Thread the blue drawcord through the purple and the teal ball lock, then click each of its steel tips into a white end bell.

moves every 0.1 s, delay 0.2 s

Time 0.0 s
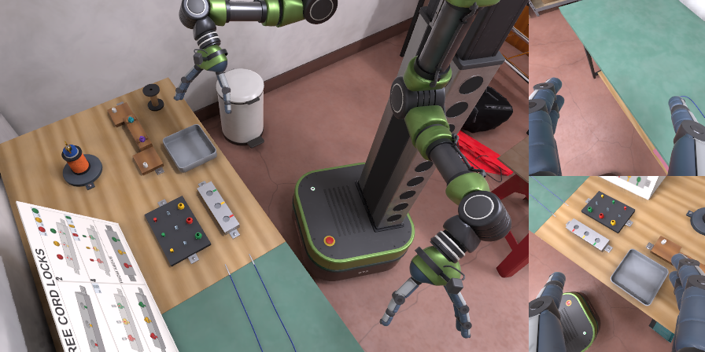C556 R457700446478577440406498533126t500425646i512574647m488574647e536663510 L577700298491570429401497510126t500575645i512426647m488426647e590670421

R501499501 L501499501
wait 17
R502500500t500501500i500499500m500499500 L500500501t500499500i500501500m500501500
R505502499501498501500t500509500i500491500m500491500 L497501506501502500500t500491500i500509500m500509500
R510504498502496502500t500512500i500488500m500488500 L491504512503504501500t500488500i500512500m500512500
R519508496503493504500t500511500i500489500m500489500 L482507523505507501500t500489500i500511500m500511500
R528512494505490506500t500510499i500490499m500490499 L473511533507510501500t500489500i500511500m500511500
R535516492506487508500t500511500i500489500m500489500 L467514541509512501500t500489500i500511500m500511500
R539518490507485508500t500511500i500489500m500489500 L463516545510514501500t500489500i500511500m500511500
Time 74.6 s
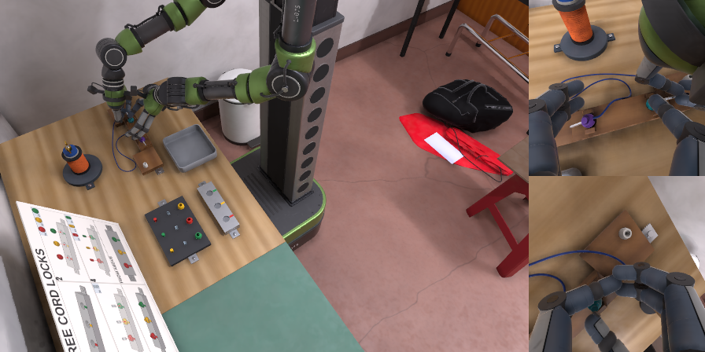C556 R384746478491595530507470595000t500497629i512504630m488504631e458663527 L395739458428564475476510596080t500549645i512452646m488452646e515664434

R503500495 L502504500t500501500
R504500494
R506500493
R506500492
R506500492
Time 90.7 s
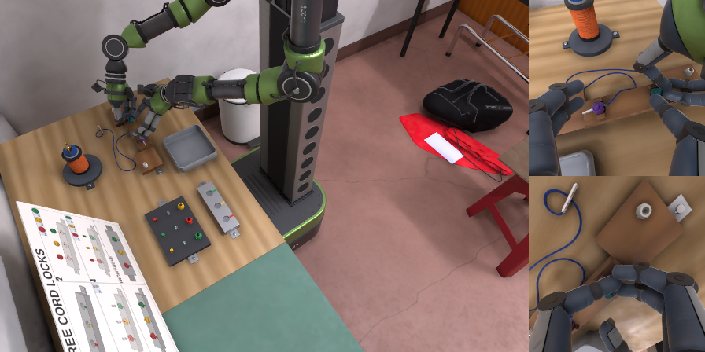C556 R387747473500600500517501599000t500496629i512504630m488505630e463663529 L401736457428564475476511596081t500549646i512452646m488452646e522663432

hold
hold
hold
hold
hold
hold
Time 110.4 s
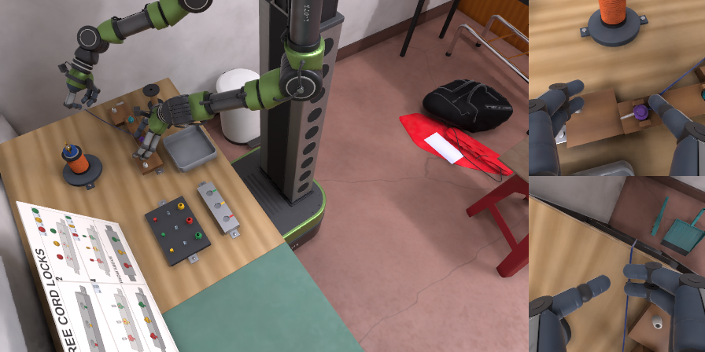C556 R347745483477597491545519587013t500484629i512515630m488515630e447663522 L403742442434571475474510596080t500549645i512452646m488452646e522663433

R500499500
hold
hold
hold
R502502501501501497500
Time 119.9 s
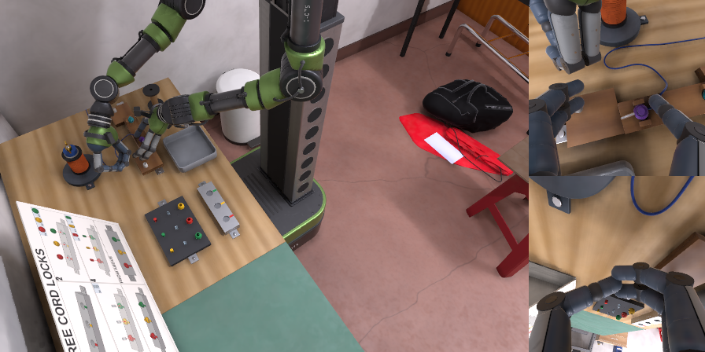C556 R392743415521590461553523582000t500497627i512503629m488503629e442662511 L403742442434570475474510596080t500549645i512452646m488452646e522663433

R506499488
R506499488
R507499488t500501500
R507500489m500499500
R505499491
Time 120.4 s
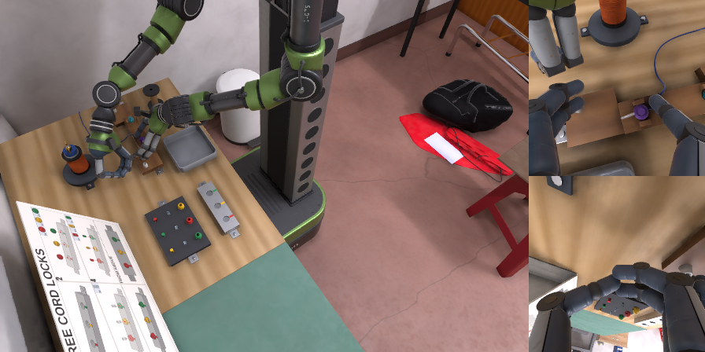C556 R395743410521590461553523582000t500495629i512504631m488505630e441662508 L403742442434570475474510596080t500549645i512452646m488452646e522663433

R503499494
R502499497
hold
hold
hold
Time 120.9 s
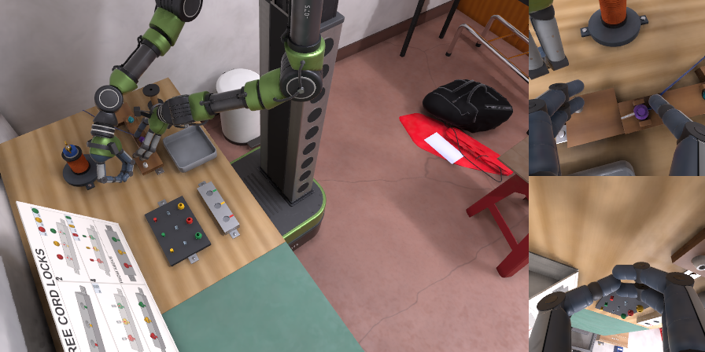C556 R396743407521590461553523582000t500495629i512504631m488505631e440661507 L403742442434570475474510596080t500549645i512452646m488452646e522663433

hold
hold
hold
Lt500499500
hold
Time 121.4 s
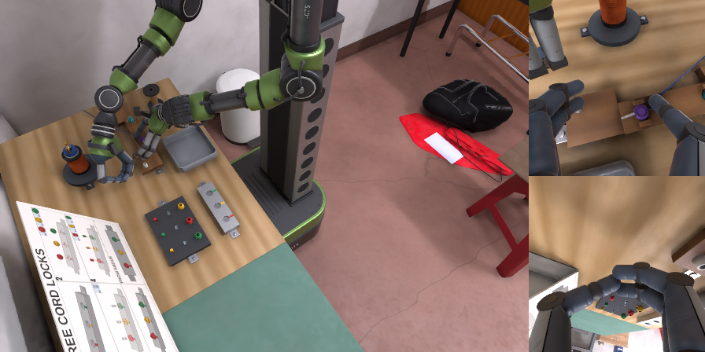C556 R396743407521590461553523582000t500495629i512504631m488505631e440661507 L403742442434570475474510596080t500549645i512452646m488452646e522663433

hold
hold
hold
hold
hold
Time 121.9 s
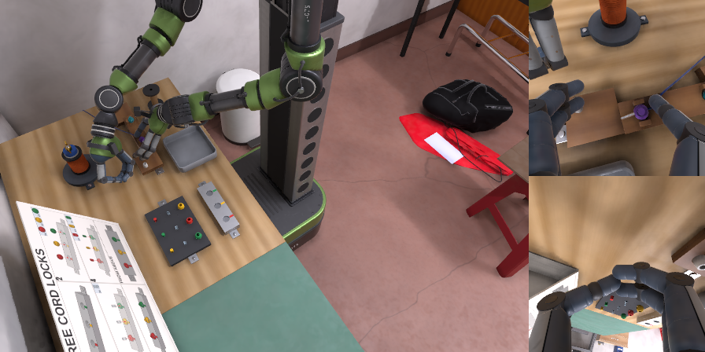C556 R396743407521590461553523582000t500495629i512504631m488505631e440661507 L403742442434570475474510596080t500549645i512452646m488452646e522663433

hold
Lt500498501
hold
hold
hold
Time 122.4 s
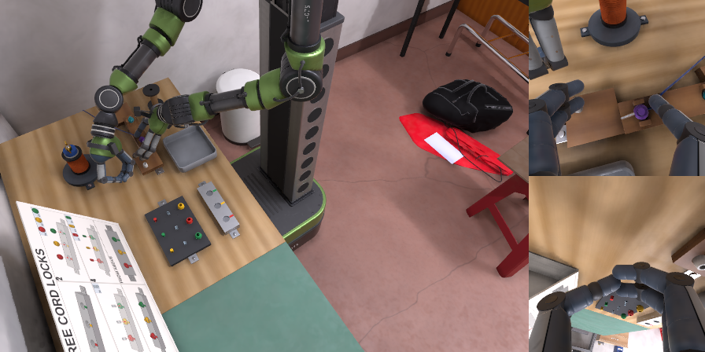C556 R396743407521590461553523582000t500495629i512504631m488505631e440661507 L403742442434570475474510596080t500549646i512452646m488452646e522663433

L501501500t500499500
hold
hold
hold
hold
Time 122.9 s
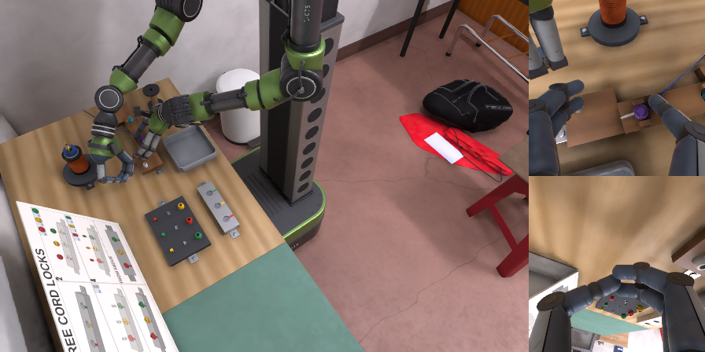C556 R396743407521590461553523582000t500495629i512504631m488505631e440661507 L403742442434570475474510596080t500549646i512452646m488452646e522663433

Lt500499499
hold
hold
hold
hold
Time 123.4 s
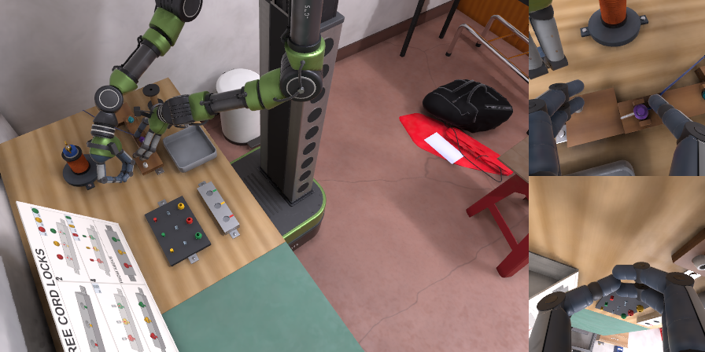C556 R396743407521590461553523582000t500495629i512504631m488505631e440661507 L403742442434570475474510596080t500549645i512452646m488452646e522663433

hold
hold
Lt500499501
hold
Lt500500501
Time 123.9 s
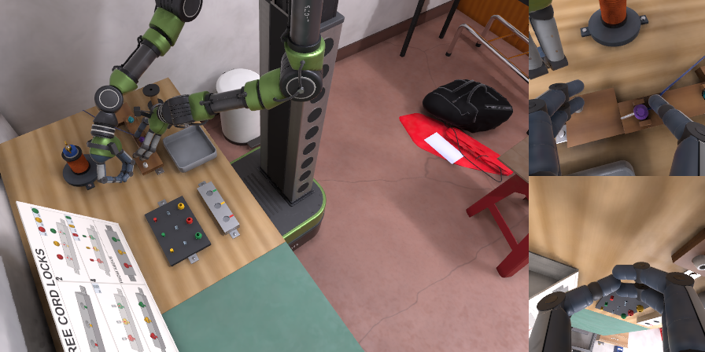C556 R396743407521590461553523582000t500495629i512504631m488505631e440661507 L403742442434570475474510596080t500549645i512452646m488452646e522663433

hold
hold
hold
hold
hold
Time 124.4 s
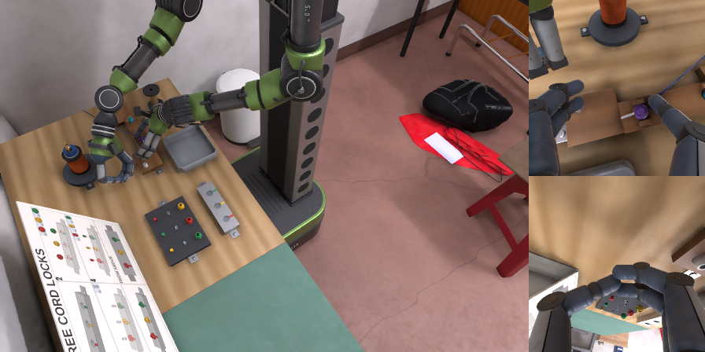C556 R396743407521590461553523582000t500495629i512504631m488505631e440661507 L403742442434570475474510596080t500549646i512452646m488452646e522663433

hold
hold
hold
hold
hold
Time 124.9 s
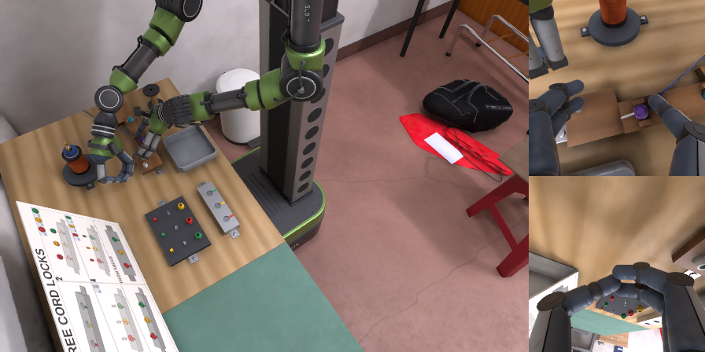C556 R396743407521590461553523582000t500495629i512504631m488505631e440661507 L403742442434570475474510596080t500549646i512452646m488452646e522663433

hold
Lt500500499
hold
hold
hold
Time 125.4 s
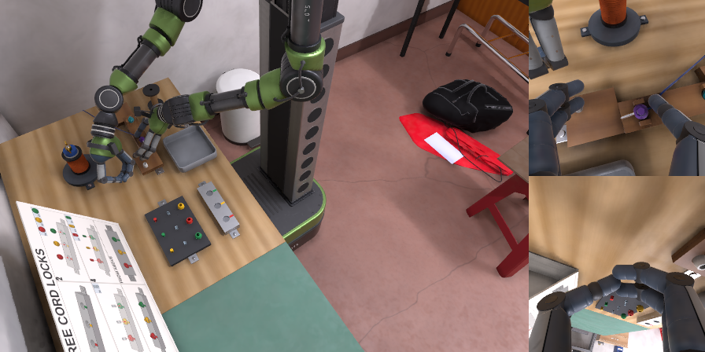C556 R396743407521590461553523582000t500495629i512504631m488505631e440661507 L403742442434570475474510596080t500549645i512452646m488452646e522663433

hold
hold
Lt500500501
hold
hold
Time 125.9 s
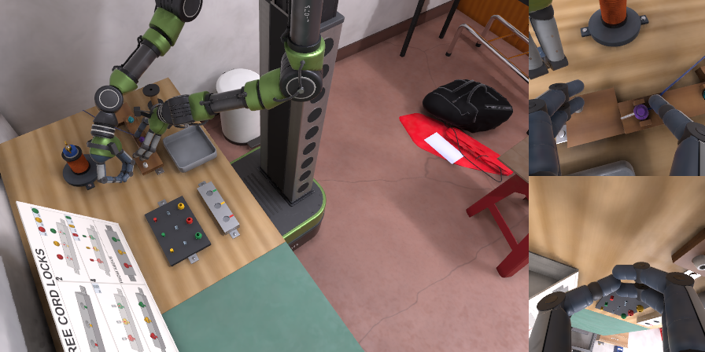C556 R396743407521590461553523582000t500495629i512504631m488505631e440661507 L403742442434570475474510596080t500549645i512452646m488452646e522663433

hold
hold
hold
hold
Lt500501500
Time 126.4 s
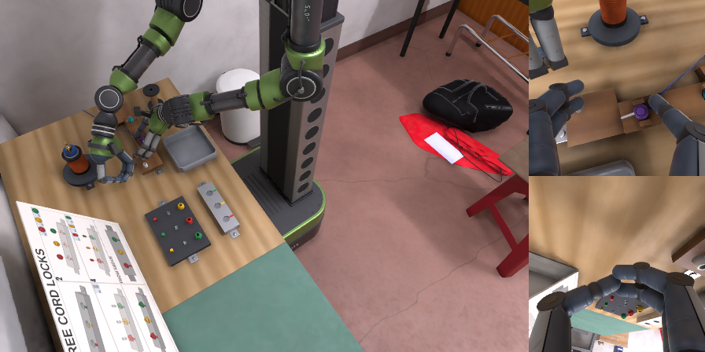C556 R396743407521590461553523582000t500495629i512504631m488505631e440661507 L403742442434570475474510596080t500549646i512452646m488452646e522663433

R500498501t500500499m500500499
R499493503t500492501i500507501m500507501
R497486508t500481502i500518501m500514501
R495475515t500478501i500521500m500525500
R492467522t500479500i500519500m500521500
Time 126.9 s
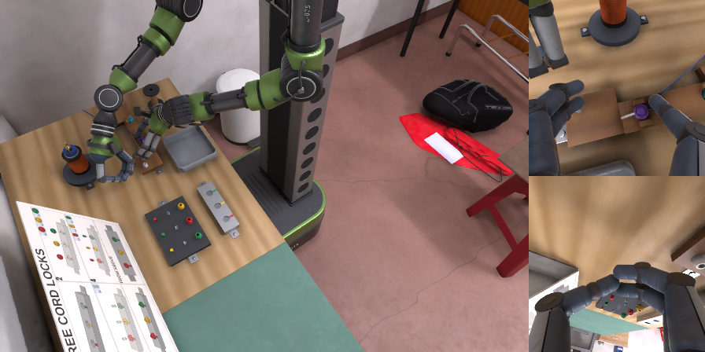C556 R396741408521590461552523582004t500488630i512510631m488510631e441662508 L403742441434570475474510596080t500549646i512452646m488452646e522663433

R488465528503499500500i500514499
R485469533506497500500
R483478534511495500500
R483485535516493500500
R483489533519492501500
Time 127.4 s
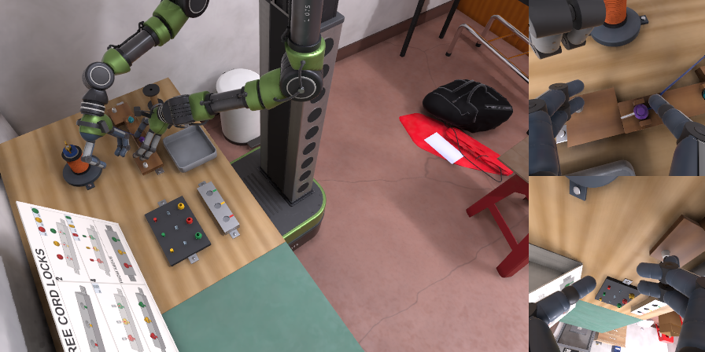C556 R391728419522592467550518585046t500468630i512531631m488531631e444663515 L403742442434570475474510596080t500549646i512452646m488452646e522663433

R483491533522491501500
R485493533523491501500
R487494533523491500500
R491499533523491500500
R494503534523490501500
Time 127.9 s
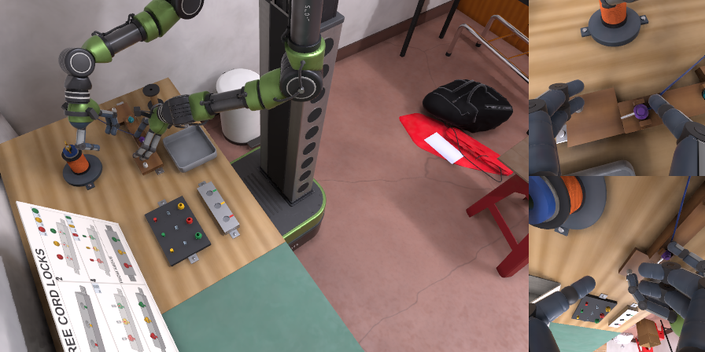C556 R383725435523597501538490592046t500467630i512531631m488531631e440662511 L403742442434570475474510596080t500549646i512452646m488452646e522663433

R497508535523490501500
R499510535523490501500
R500511534523491500500
R500511535523491500500
R500511534523491501500
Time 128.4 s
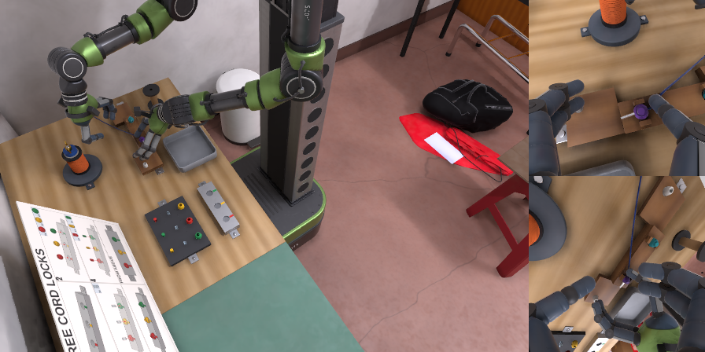C556 R382729450519591536526460588046t500467630i512531631m488531631e436661507 L403742442434570475474510596080t500549646i512452646m488452646e522663433

R500513533523490501500
R502517529523490501500
R504522524522491501500
R505527516519492501500
R506531510515493500500
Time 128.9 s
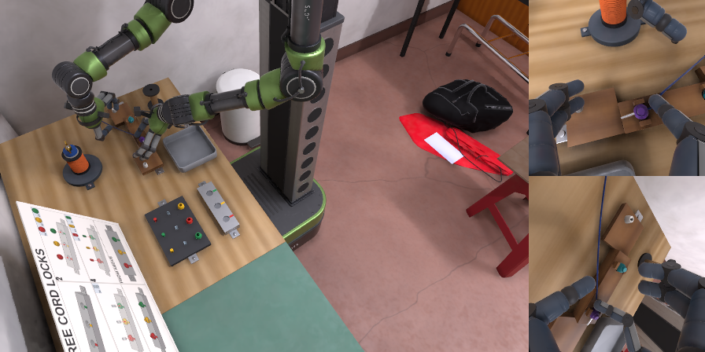C556 R382736463511575565516434573046t500467630i512531631m488531631e434660503 L403742442434570475474510596080t500549646i512452646m488452646e522663433

R505529505509495500500
R505525503
R503517502
R502510501500500501500
R501505501
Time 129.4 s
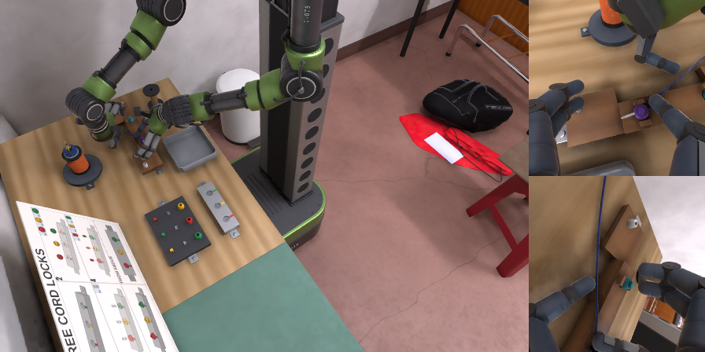C556 R383746465508567574512426566046t500467630i512531631m488531631e430657496 L403742441434570475474510596080t500549646i512452646m488452646e522663433

hold
hold
hold
R501500502
R501500503
R502501506
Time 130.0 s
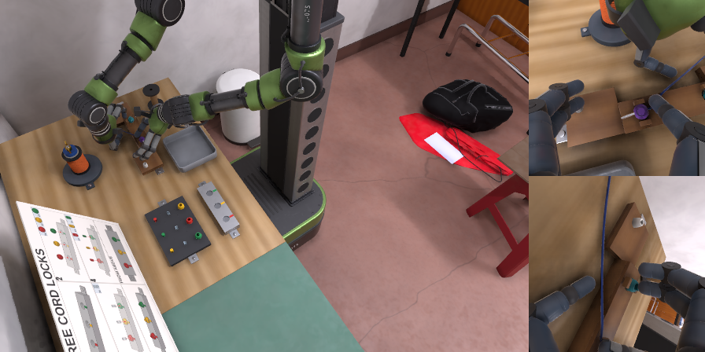C556 R383747466507567574512426566046t500467630i512531631m488531631e430657496 L403742441434570475474510596080t500549646i512452646m488452646e522663433

R504501507
R505501508
R506500508
R506500508
R507500509
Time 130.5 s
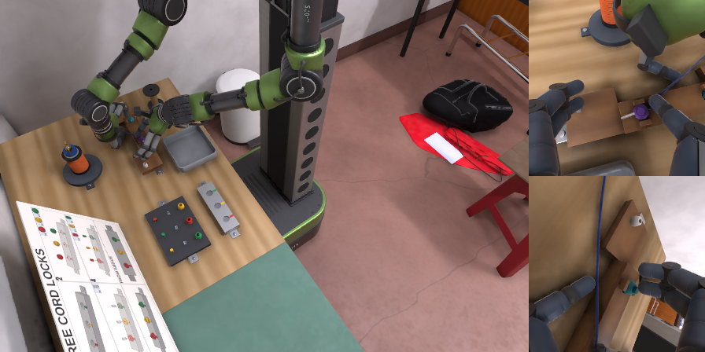C556 R384748468507567574512426566046t500467630i512531631m488531631e432658498 L403742441434570475474510596080t500549646i512452646m488452646e522663433

R506499507
R505498505
R503495503
R502491502
R501488501
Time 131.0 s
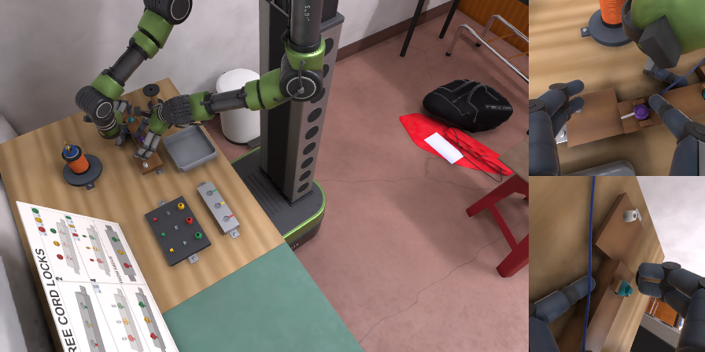C556 R387747470507567574512426566046t500467630i512531631m488531631e434659501 L403742441434570475474510596080t500549646i512452646m488452646e522663433

R500486502
R499485502
R498484502
R498486501 Lt500500499
R498489501
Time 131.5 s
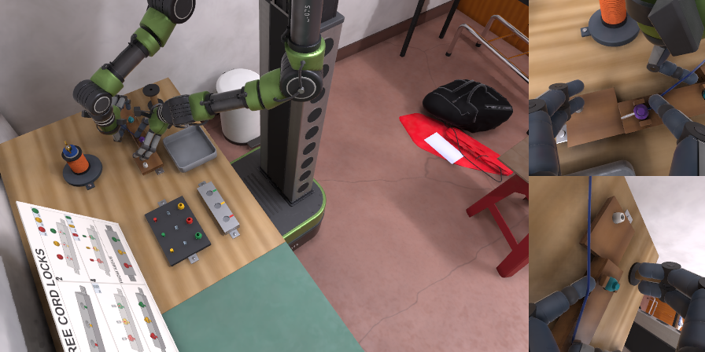C556 R386742471507567574512426566046t500467630i512531631m488531631e436660504 L403742441434570475474510596080t500549646i512452646m488452646e522663433

hold
hold
Lt500500501
R501499500
hold
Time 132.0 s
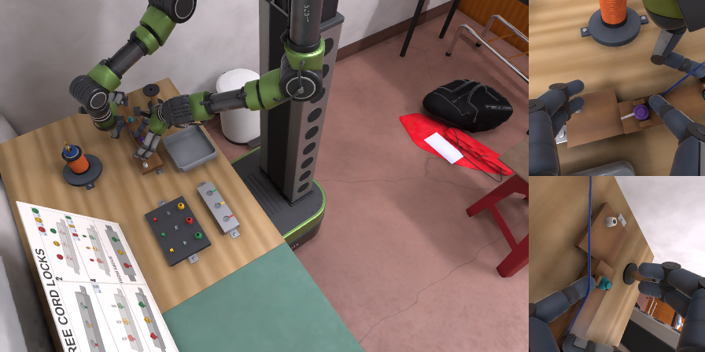C556 R386739471507567574512426566046t500467630i512531631m488531631e436660504 L403742441434570474474511596080t500549645i512452646m488452646e522663433

hold
hold
hold
hold
hold
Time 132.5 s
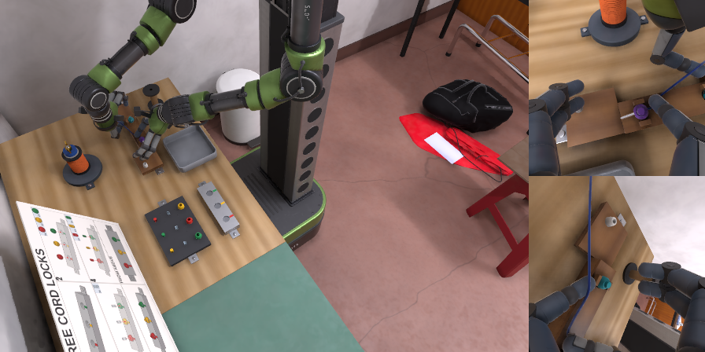C556 R386739471507567574512426566046t500467630i512531631m488531631e436660504 L403742442434570475474510596080t500549645i512452646m488452646e522663433

hold
hold
hold
hold
hold
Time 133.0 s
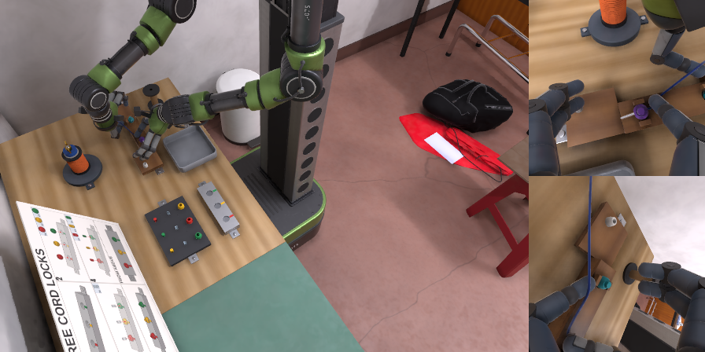C556 R386739471507567574512426566046t500467630i512531631m488531631e436660504 L403742442434570475474510596080t500549645i512452646m488452646e522663433

hold
Rt500501500i500498500m500498500
Rt500504500i500495500m500495500
Rm500495500
Rt500505500i500495500m500495500
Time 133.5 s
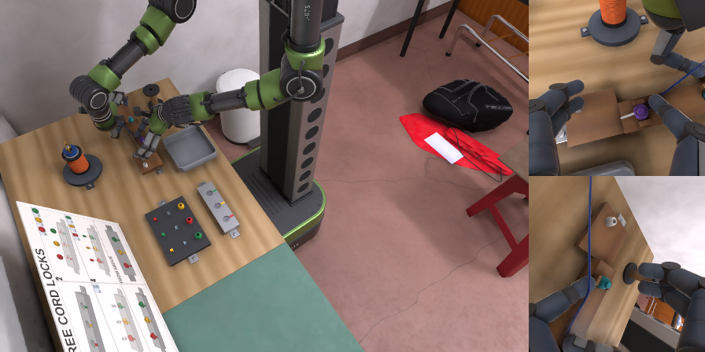C556 R386739471507567574512426566044t500468630i512530631m488529631e436660504 L403742442434570475474510596080t500549645i512452646m488452646e522663433

Rt500505500i500495500m500495500
Rt500505500i500495500m500495500 Lt500501500
Rt500505500i500495500m500495500
Rt500505500i500495500m500495500
Rt500505500i500495500m500495500
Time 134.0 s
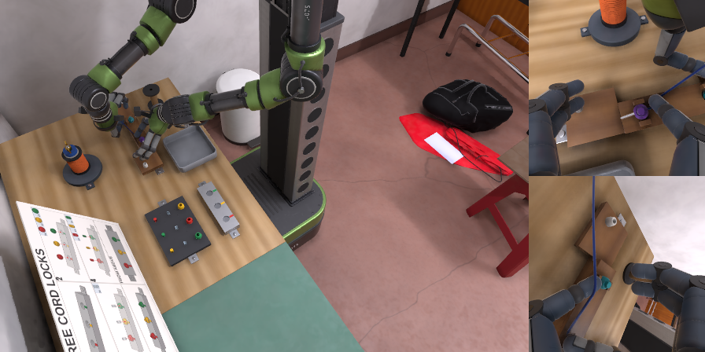C556 R386739471507567574512426566029t500476630i512522630m488522631e436660504 L403742442434570475474510596080t500549645i512452646m488452646e522663433

Rt500505500i500495500m500495500
Rt500505500i500495500m500495500
Rt500505500i500495500m500495500
Rt500505500i500495500m500495500
Rt500505500i500495500m500495500
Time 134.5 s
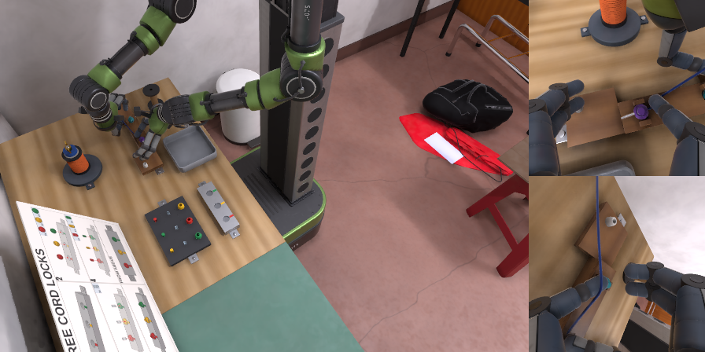C556 R386739471507567574512426566015t500483630i512515630m488515631e436660504 L403742441434570475474510596080t500549645i512452646m488452646e522663433

Rt500505500i500495500m500495500
Rt500505500i500495500m500494500
Rt500506500i500495500m500494500
Rt500506500i500495500m500494500
Rt500506499i500495500m500494499
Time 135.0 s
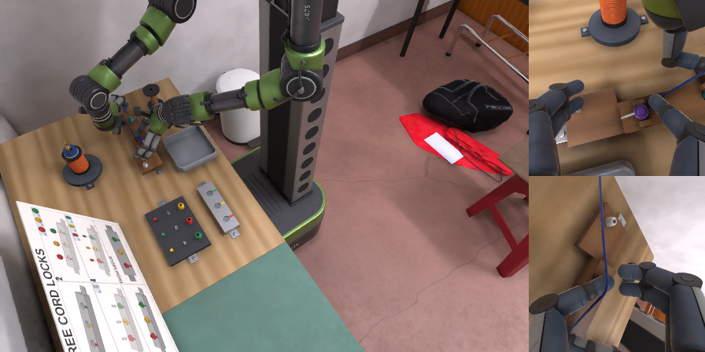C556 R386739471507567574512426566000t500490630i512508631m488507631e436660504 L403742441434570475474510596080t500549645i512452646m488452646e522663433

Rt500506499i500495500m500494499
Ri500495500
Rt500502499i500499499m500498499
Rt500505497i500497498m500496498
Rt500507495i500495496m500494496
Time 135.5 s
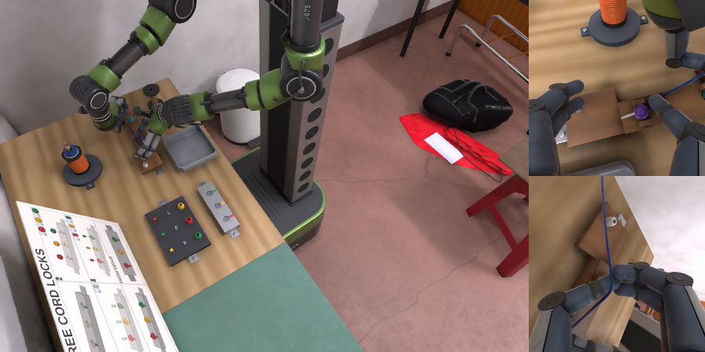C556 R386739471507567574512426566000t500495631i512504632m488503632e436660504 L403742441434570475474510596080t500549645i512452646m488452646e522663433

Rt500508495
Rm500494496
hold
hold
hold
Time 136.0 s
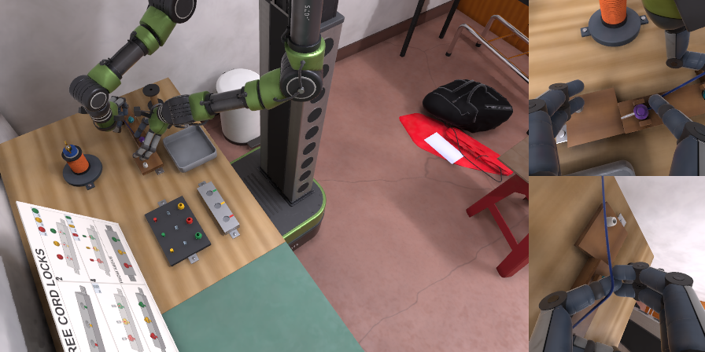C556 R386739471507567574512426566000t500497629i512503630m488502631e436660504 L403742441434570475474510596080t500549645i512452646m488452646e522663433

hold
Lt500501501
hold
hold
hold
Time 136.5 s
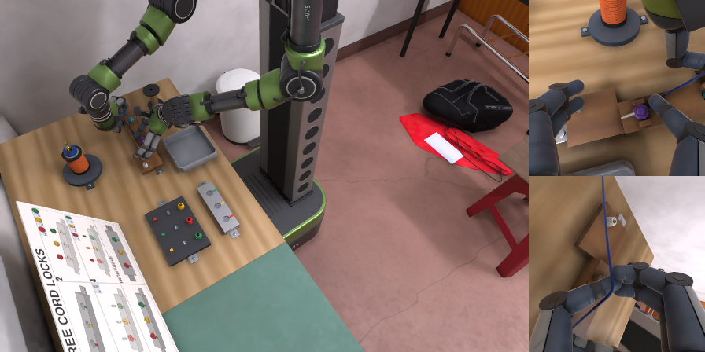C556 R386739471507567574512426566000t500497629i512503630m488502631e436660504 L403742442434570475474510596080t500549646i512452646m488452646e522663433

Lt500501500
hold
Lt500501499
hold
hold
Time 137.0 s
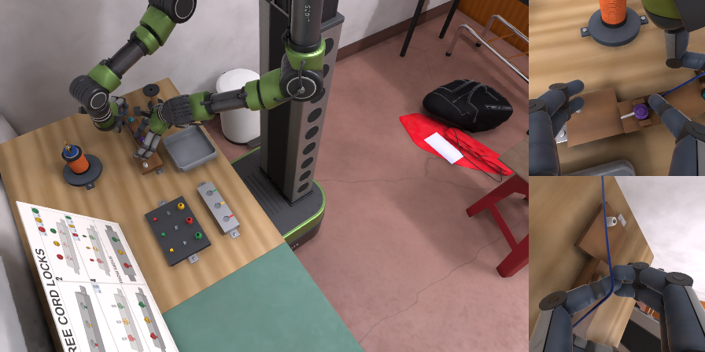C556 R386739471507567574512426566000t500497629i512503630m488502631e436660504 L403742442434570475474510596080t500549646i512452646m488452646e522663433

hold
hold
hold
R499500501500501500500
R497500502499502500500
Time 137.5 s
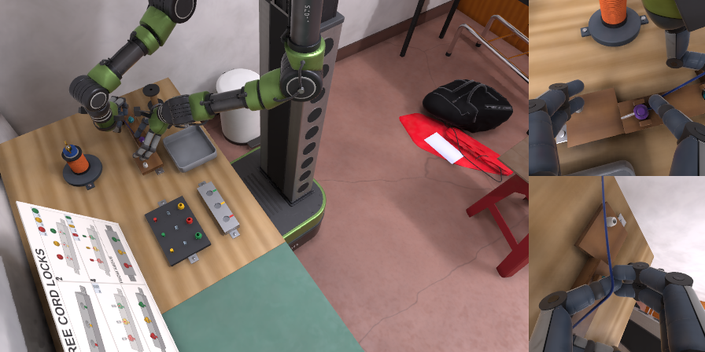C556 R386739471507567574512426566000t500497629i512503630m488502631e436660504 L403742441434570475474510596080t500549645i512452646m488452646e522663433

R492500504498504500500
R489500506496506499500
R484500508495509499500t500506496
R481500509494510499500
R479500510494511500500
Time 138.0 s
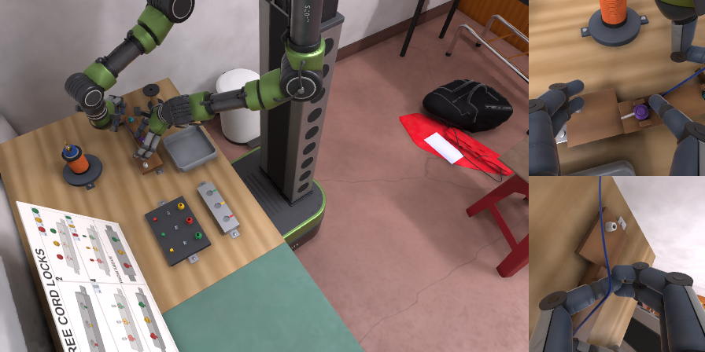C556 R382739472513570571516428568000t500497629i512503630m488502631e434660504 L403742441434570475474510596080t500549645i512452646m488452646e522663433

R478501510494512500500
R478501510494511500500
R478501511495510499500
R478500511496508499500
R479500513497506500500
